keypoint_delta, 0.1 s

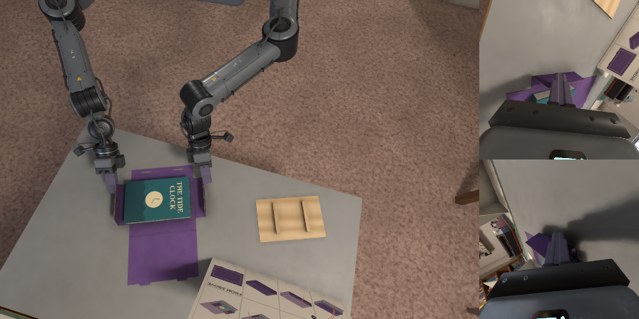R -364 865 234, 5 67 -74, -9 74 66, 0. L -58 826 263, 13 81 -58, 11 -59 -80, 0. Base. Camera 890, 5 93 37, 100 -6 0

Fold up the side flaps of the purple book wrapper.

R500500500501497497500504503 L497488500500497496499503503 B500500500
